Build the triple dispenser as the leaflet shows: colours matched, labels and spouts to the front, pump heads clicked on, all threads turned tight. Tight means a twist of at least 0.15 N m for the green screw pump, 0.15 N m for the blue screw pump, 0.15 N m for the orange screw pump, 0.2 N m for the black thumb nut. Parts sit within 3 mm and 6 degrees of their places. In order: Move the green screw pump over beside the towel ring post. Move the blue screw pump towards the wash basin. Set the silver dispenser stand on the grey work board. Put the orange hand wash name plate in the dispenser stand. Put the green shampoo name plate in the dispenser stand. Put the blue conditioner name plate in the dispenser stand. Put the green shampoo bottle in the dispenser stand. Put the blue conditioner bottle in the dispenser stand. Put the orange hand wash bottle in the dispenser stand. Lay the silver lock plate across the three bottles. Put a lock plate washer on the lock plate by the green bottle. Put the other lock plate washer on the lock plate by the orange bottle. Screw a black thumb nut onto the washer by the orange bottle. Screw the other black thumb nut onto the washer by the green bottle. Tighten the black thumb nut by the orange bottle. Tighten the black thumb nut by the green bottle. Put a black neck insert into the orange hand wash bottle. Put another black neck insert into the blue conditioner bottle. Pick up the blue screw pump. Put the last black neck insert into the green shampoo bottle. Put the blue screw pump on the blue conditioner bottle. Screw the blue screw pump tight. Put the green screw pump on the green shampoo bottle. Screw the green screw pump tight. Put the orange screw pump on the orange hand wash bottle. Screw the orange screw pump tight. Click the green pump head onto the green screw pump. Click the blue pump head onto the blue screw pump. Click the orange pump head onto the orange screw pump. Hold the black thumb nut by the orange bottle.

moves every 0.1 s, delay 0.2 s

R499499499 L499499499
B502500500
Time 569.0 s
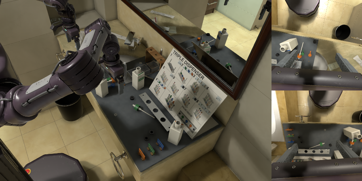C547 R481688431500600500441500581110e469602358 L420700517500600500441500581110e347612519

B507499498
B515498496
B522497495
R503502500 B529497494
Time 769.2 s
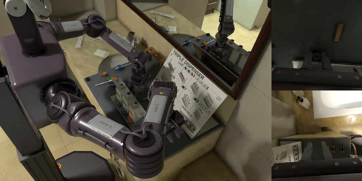C547 R548717380530595494417523449026e509628316 L501768479482598490550500413024e453658504

L519463477501483499500
L525462471501479500500
L529463467501476500500e516488479
L530463466501475499500e517482477
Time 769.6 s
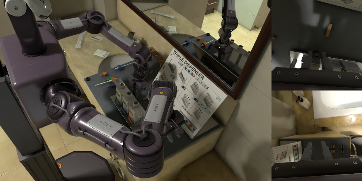C547 R548717380530595494417523449026e509628316 L506755474485598488562500422024e454653504

L530463466500475499500e517482475
L530462466499475499500e515481472
L528464466499475500500e515480468
L527463465499475500500e513482467
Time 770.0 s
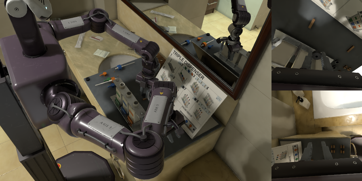C547 R548717380530595495417523449026e509628316 L520739459491598485587500450024e460645495

L523464464499475500500e510484470
L504471463499480500500e504488485
L484478462498486500500e499492501
L466488467499492500500e494497516
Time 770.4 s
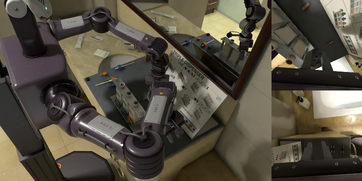C547 R548717380530595494417523449026e509629316 L532723443497598481599500486024e466637482

L457497473499497500500e493495516
L463507480e495497511
L475514487e499505504
L488517493e502511499
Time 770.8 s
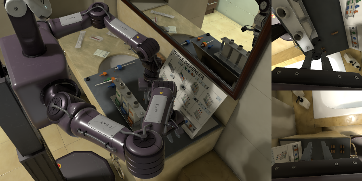C547 R548717380530595494417523449026e509628316 L521717428500598480600500500024e463633488

L496516498
L498508501
L498502501
hold
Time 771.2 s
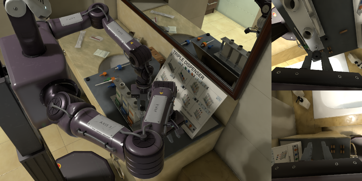C547 R548717380530595494417523449026e509628316 L514724424500598479600500500024e463636489

hold
L499501500
L499504500
L498506500
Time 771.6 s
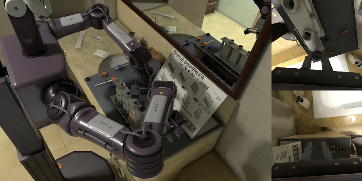C547 R548717380530595494417523449026e509628316 L514725424500598479600500500024e463637489

L498507500
L498507501
L498506501
L498503500
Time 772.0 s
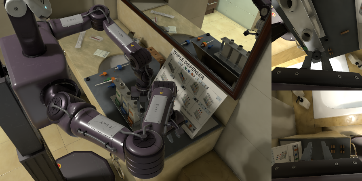C547 R548717380530595494417523449026e509628316 L514728424500598479600500500024e463638489

L499502501501500500500
hold
hold
L498500501
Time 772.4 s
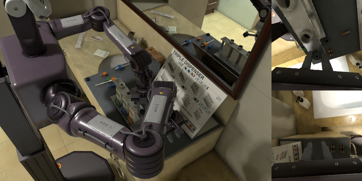C547 R548717380530595494417523449026e509628316 L514730424499598480600501500024e464640489

L498502501500500500510
L499502501500500500509
hold
hold
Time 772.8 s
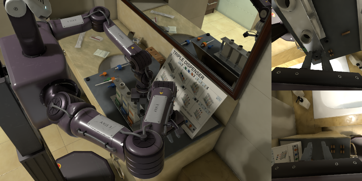C547 R548717380530595494417523449026e509628316 L514730424499598480600501500024e464640489

hold
L498499500
hold
hold
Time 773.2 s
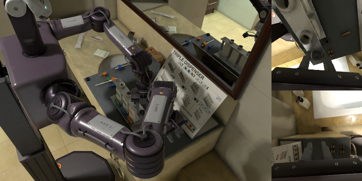C547 R548717380530595494417523449026e509628316 L514730424499598480600501500033e464640488

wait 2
L497490502
L493481506500500500509
L482479519501500500500
L470482531502500500500
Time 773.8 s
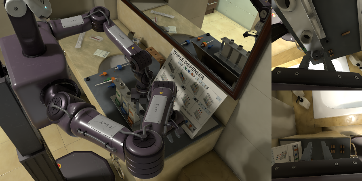C547 R548717380530595494417523449026e509628316 L514729424499598480600501500033e463639489

L464483539502500499500e474487538
L461484542502500500500e469487539
L460484543503500501500e467488535
L461485542503500501500e463483532
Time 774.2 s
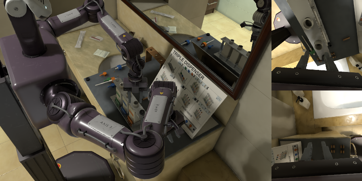C547 R548717380530595495417523449026e509628316 L503721436500598482600500500042e455634503

L461485542503500500500e459478528
L460486543e454483527
L460491543502500501500e453489524
L459498544503500501500e453488518
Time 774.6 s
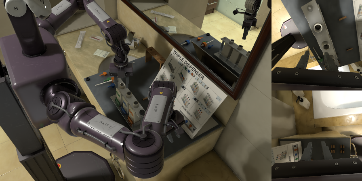C547 R548717380530595494417523449026e509628316 L487714455501599487600499500042e437626518

L461508542503500501500e454499518
L463518540503501500500e457511516
L464527538e459518513
L467532536502500500500e462522510
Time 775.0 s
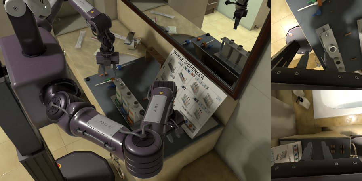C547 R548717380530595495417523449026e509628316 L470713474500600490600500500042e415623528

L467534535503500500500e461525508
L467535535503500500500
L468534535503500500500
L468534535503500500500
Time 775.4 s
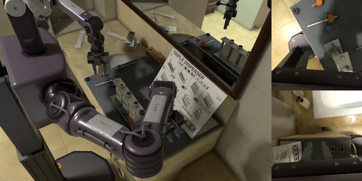C547 R548717380530595494417523449026e509628316 L455727491500600493600500500042e396632533

L468535534e462523495
Re502501502 L468534534502500500500e464522492
L470531532503500500500e471514491
L473528529503500500500e479507492
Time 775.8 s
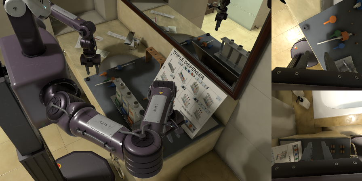C547 R548717380530595494417523449026e509629316 L441743506500600496600500499042e378643532

L481520521e487505494
L489511512e493502497
L495505505501500500500e498501499
hold
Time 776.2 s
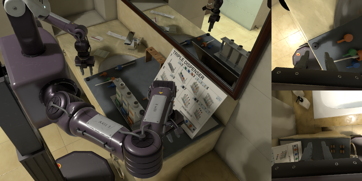C547 R547717380530595494417523449026e509629316 L430755519500600499600500499042e367647528

hold
hold
hold
hold
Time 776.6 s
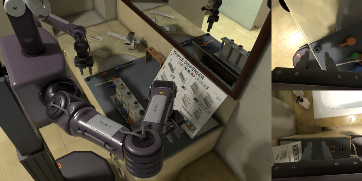C547 R548717380530595494417523449026e509629316 L429756520500600500600500499042e366647528

L500499498
hold
hold
hold
L499507499
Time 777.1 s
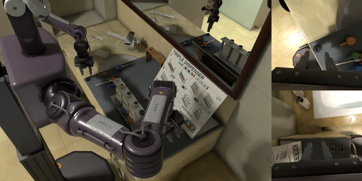C547 R548717380530595494417523449026e509629316 L429756520500600500600500499042e366647528

L499515498
L500520499
L500520499501499499500
L499517499
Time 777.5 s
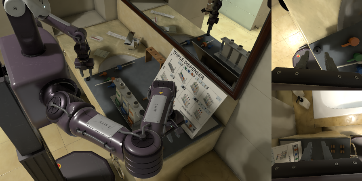C547 R547717380530595494417523449026e509629316 L429761520500600500600500499042e368648529

L499512499500500500500
L500506500
hold
hold
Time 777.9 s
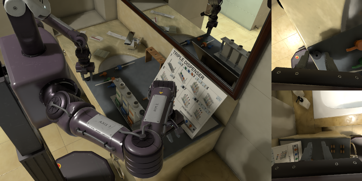C547 R548717380530595494417523449026e509629316 L429768520500600500600500500042e373650530

L499499499500500500460
L499499499500500500460
L500499499500500499460
L500499500
L499499500500500500463
hold
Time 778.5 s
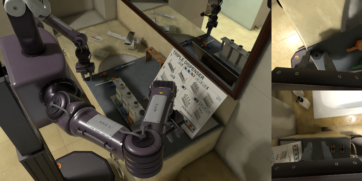C547 R548717380530595494417523449026e509629316 L429768520500600500600500500030e372650530

L500498499
L501490499
L503479497
L513471488500498500500
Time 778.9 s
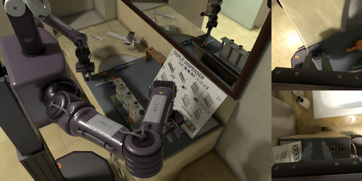C547 R548717380530595494417523449026e509629316 L429766520500600500600500500024e371649530

L526466480500497500500
L534466475500497501500
R500500499 L538467472500497501500
L539467472500496500500
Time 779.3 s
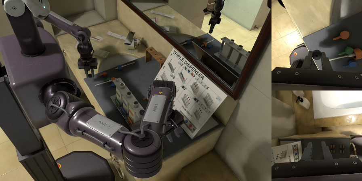C547 R547717380530595494417523449026e509629316 L437754514501600500600499503024e373648531

L538467472500496500500
L537467472500497500500
L537468471499497500500e550481498
L538468471499496500500e553467493
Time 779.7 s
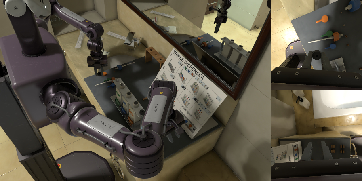C547 R548717380530595494417523449026e509629316 L455740502500600500600500508024e391646534

L538468473500496500500e552457486
L534470475500497500500e545463482
L531474477500497500500e537473482
L522487483e528481484
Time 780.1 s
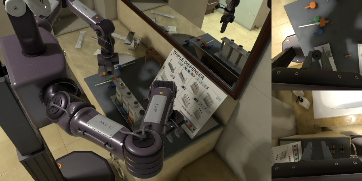C547 R548717380530595494417523449026e509629316 L472726489500600500599500514024e413633531

L513501490499499500500e519492489
L506510496
L501514499500499499500
L499509501
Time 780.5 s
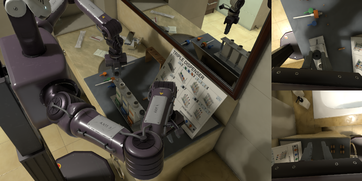C547 R548717379530595495417523449026e509629316 L481722483499600500599501517024e425624524

hold
hold
hold
hold
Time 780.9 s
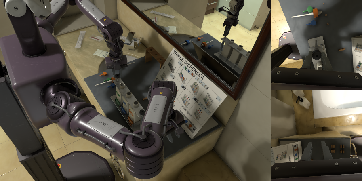C547 R548717380530595494417523449026e509629316 L481725483500600500598500517024e427626524

hold
L498500501
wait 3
L499501499
L499504499
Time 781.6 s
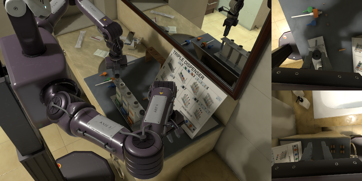C547 R548717380530595494417523449026e509629316 L481725483500600500599500517024e427626524

L499506499
L498507500
L498508500
L498507500
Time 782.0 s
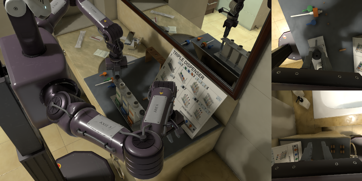C547 R548717380530595494417523449026e509629316 L481728482500600500599500517024e428627524

hold
L499500501
hold
hold
R495500505498492501516e504494508
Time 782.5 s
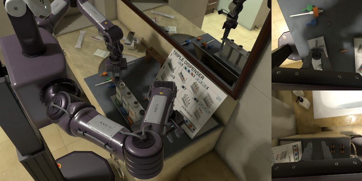C547 R548717380530595494417523449026e509629316 L481730482500600500599500517024e428628524

R491501511495482503500e507491513
R485502518492471505500e510490518
R481503524490461506500e512489523
R479503527490456507500e512488527
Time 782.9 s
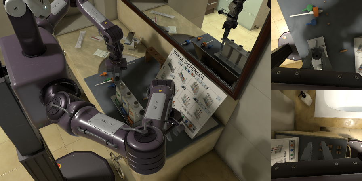C547 R545717383528596495428517433026e510627318 L481730482500600500599500517024e428628524

R478504527490455507500e512489528
R478504526491455507500e511491528
R478503526493454507500e508489528
R479503526494454507500
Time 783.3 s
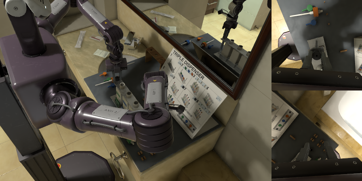C547 R536720395521598496485499401042e515622329 L481730483500600500599500517024e428628524

R479504526494454506500e509500527
R479504527495454506500e509504525
R479504527496454506500
R479503526497454506500
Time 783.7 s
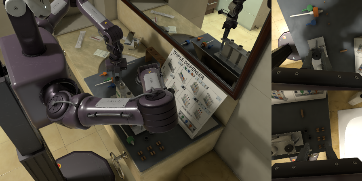C547 R527721406512599498554491416042e518619341 L481730483500600500599500517024e428628524

R479503525498454506500
R481503524499457505500
R483503522500462505500
R487502515500473504500e500496518
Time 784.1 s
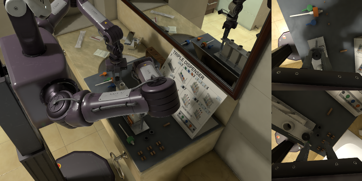C547 R519723418504600499596495471042e521619352 L481730483500600500599500517024e428628524

R492501509501483502500
R496500504
R498499500500498500500
R499499499
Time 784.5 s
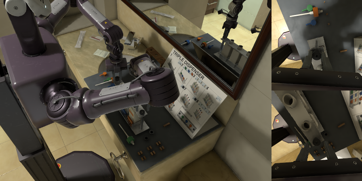C547 R514724424500600500600500508042e521617360 L481730483500600500599500517024e428628524

hold
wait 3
R500500498
hold
R499499499
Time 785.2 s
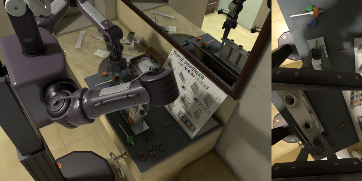C547 R514724424500600500600500509042e521617361 L481730483500600500599500517024e428628524

hold
hold
R499506500500500500494 L499502499
R499513500 L499504499
R499515500
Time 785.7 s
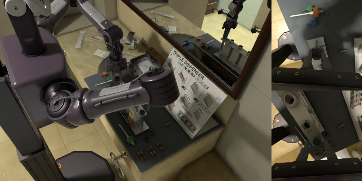C547 R514725424500600500600500509042e521617360 L481730483500600500599500517024e428628524

R499512500
R499507500
R499502499500502500481 L499500500500502500500
R499499499500514500500 L499500500500514500500
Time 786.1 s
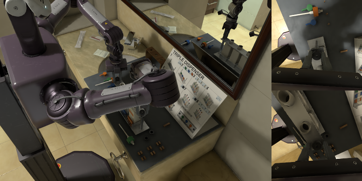C547 R514731424500600500600500509036e522620362 L481731483500600500599500517024e428629524

R499499499500527500500 L499500500500528500500
R499499500500539500500 L499500500500540500500e504493496
R499499500500549500492 L499500500500549500500
R499499500500553500500e502509497 L499500500500553500500e505489494
